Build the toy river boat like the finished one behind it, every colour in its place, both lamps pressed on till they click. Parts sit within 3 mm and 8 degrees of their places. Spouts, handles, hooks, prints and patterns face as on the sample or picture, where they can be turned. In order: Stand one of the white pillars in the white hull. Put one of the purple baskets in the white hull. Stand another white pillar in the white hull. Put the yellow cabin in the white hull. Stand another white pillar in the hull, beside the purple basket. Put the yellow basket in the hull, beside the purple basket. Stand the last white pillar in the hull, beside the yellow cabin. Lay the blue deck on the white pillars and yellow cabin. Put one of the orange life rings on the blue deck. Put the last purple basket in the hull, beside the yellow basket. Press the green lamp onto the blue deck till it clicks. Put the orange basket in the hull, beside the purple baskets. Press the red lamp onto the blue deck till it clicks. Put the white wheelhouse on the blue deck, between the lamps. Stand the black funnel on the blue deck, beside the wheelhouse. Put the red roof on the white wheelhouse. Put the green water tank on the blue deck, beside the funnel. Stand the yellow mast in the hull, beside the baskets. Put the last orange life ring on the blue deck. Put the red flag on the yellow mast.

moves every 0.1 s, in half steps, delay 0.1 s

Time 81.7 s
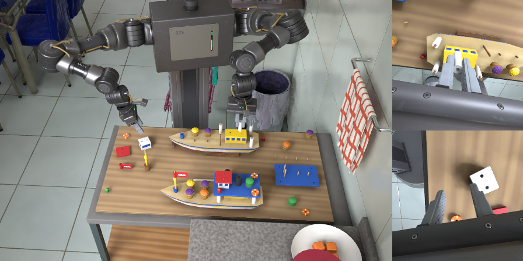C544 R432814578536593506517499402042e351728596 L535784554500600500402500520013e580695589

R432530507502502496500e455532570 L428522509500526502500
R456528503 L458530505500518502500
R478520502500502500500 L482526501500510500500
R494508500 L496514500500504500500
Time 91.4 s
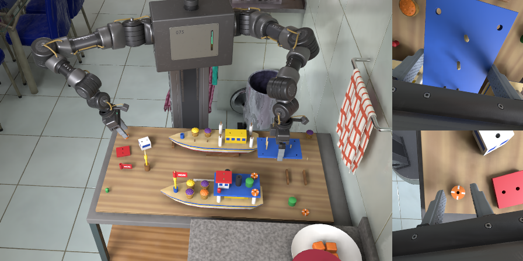C544 R418820580539592506515500401042e344733607 L577798535501600499494499400103e599713589

L403482575e495466508
L403488575e488478501
L403496575
L403500571e467482490
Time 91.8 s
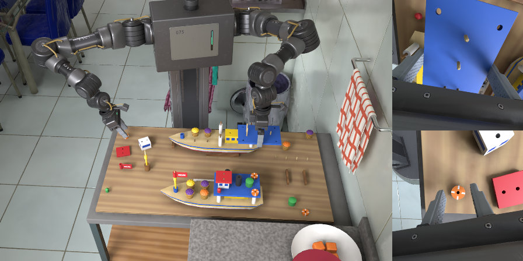C544 R419820580539592506515500401042e344733607 L556794551501600499494499400103e598705591

L415508564e459480489
L428512555e463486489
L447518542
L468520526
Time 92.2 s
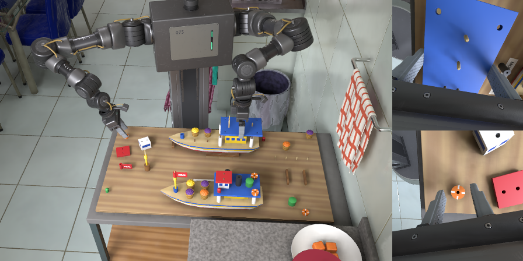C544 R418820580539592506515500401042e344733607 L541796562501600499494499400103e591703589

L487516513500500500500
hold
hold
hold
R502512502 L500504500
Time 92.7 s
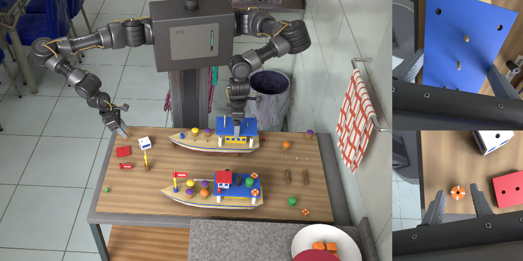C544 R419820580539592506515500401042e344733607 L539798564501600499494499400103e590704588

R502526504 L500510500
R502530504 L500512500
R500522502500500500460 L500510500
R500510500500500500460 L500506500
